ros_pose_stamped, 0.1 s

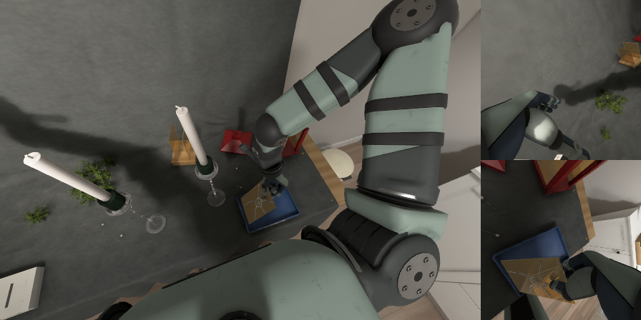R 272 -163 148, -35 47 -81, -2 -87 -50, 0, tips 13 34 103, 20 43 105, 4 43 104, -9 36 47. L 418 553 520, 0 0 -100, -98 19 0, 81, tips 13 10 103, 18 -89 104, 3 -90 105, -11 -90 102. Base. Head -20 59. Camera 117 -21 687, 48 -18 -86, -34 -94 0
right_pose: {position: {x: 0.2718, y: -0.1631, z: 0.1481}, orientation: {x: -0.951, y: -0.036, z: 0.174, w: 0.255}}
right_gripper: {position: 0.0000}
right_thumb: {thumb_x: 0.0126, thumb_y: 0.0339, thumb_z: 0.1034}
right_index: {index_x: 0.0201, index_y: 0.0434, index_z: 0.1049}
right_middle: {middle_x: 0.0041, middle_y: 0.0435, middle_z: 0.1044}
right_ring: {ring_x: -0.0091, ring_y: 0.0357, ring_z: 0.0473}
left_pose: {position: {x: 0.4180, y: 0.5532, z: 0.5197}, orientation: {x: 0.635, y: -0.772, z: 0.000, w: 0.001}}
left_gripper: {position: 0.0806}
left_thumb: {thumb_x: 0.0126, thumb_y: 0.0103, thumb_z: 0.1033}
left_index: {index_x: 0.0177, index_y: -0.0890, index_z: 0.1043}
left_middle: {middle_x: 0.0034, middle_y: -0.0895, middle_z: 0.1053}
left_ring: {ring_x: -0.0106, ring_y: -0.0901, ring_z: 0.1021}
base: {forward: 0.0000, left: 0.0000, turn_left: 0.000}
head: {pan: -0.348, tilt: 1.030}

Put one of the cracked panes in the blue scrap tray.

right_pose: {position: {x: 0.2713, y: -0.1629, z: 0.1329}, orientation: {x: -0.950, y: -0.039, z: 0.182, w: 0.252}}
right_thumb: {thumb_x: 0.0167, thumb_y: 0.0628, thumb_z: 0.0868}
right_index: {index_x: 0.0157, index_y: 0.0284, index_z: 0.0970}
right_middle: {middle_x: 0.0042, middle_y: 0.0302, middle_z: 0.0968}
right_ring: {ring_x: -0.0091, ring_y: 0.0358, ring_z: 0.0473}
left_pose: {position: {x: 0.4184, y: 0.5534, z: 0.5194}, orientation: {x: 0.635, y: -0.772, z: 0.000, w: 0.001}}
base: {forward: -0.0001, left: -0.0001, turn_left: 0.000}
